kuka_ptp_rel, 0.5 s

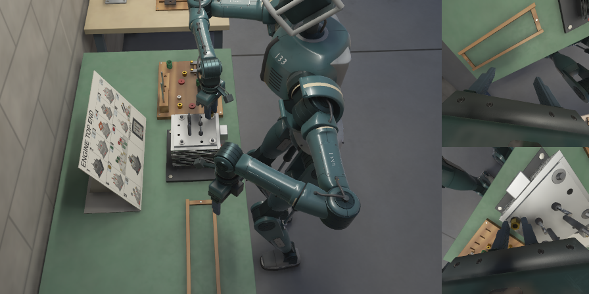R joints 86 18 -94 116 84 -86 -46, 329 -5 150, 0 0 -100, 59 81 0, 26. L joints 120 97 -113 128 -88 97 -9, 300 396 212, 0 -1 -100, -66 -75 0, 82. Torso joints 443. Base. Camera 367 1119 1382, -4 -62 -79, -100 6 1

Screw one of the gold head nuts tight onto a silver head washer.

R: PTP_REL {A1 0.93, A2 0.09, A3 -0.67, A4 0.07, A5 0.88, A6 0.84, A7 -62.57}
L: PTP_REL {A1 0.06, A2 0.00, A3 0.04, A4 0.00, A5 0.06, A6 0.08, A7 0.01}
